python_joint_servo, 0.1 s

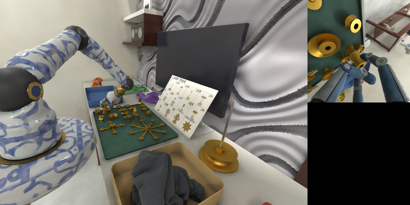R joints -62 62 -35 95 85 77 -149, 337 433 863, -47 55 -69, -45 53 72, 22, tips 0 28 103, 13 5 147, -13 3 146. Torso joints 574. Base. Camera 203 -461 1255, 46 80 -39, 88 -48 4
arm.servo_j([-1.075, 1.078, -0.609, 1.650, 1.487, 1.344, -2.602])
arm.gripper.move(0.022)
arm.move_thumb(0.000, 0.028, 0.103)
arm.move_index(0.013, 0.005, 0.147)
arm.move_middle(-0.013, 0.003, 0.146)
torso.move(0.574)
base.move(0.000, 0.000, 0.000)

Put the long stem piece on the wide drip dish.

arm.servo_j([-1.054, 0.995, -0.678, 1.745, 1.472, 1.381, -2.605])
arm.gripper.move(0.007)
arm.move_thumb(0.000, 0.028, 0.102)
arm.move_index(-0.002, 0.003, 0.139)
arm.move_middle(0.002, 0.002, 0.139)
